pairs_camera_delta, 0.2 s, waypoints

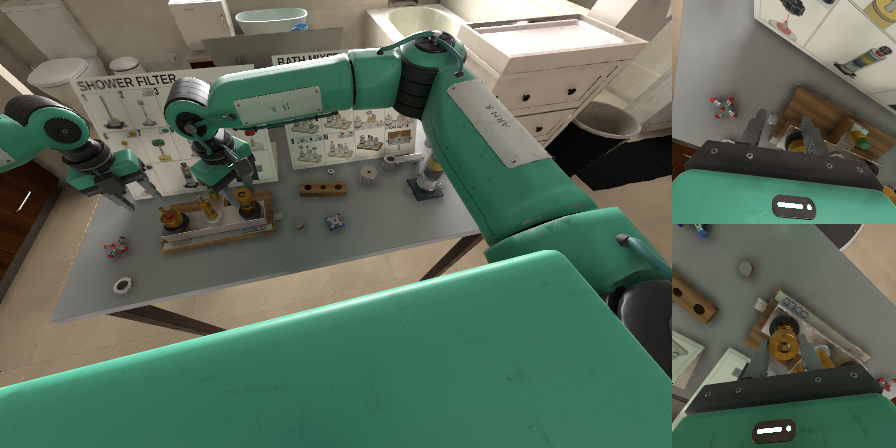R -222 -69 530, 0 53 85, -53 72 -45, 41. L -469 -57 545, 0 52 85, 86 -43 26, 52. Base. Camera 527, 0 -53 -85

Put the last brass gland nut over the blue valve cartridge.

R: position x=+0 y=+3 z=+4 grip=-10 | L: position x=+0 y=+0 z=+0 rotation rx=+0.0 ry=-0.1 rz=+0.1 | base forward=+0 left=+0 turn_left=+0.0
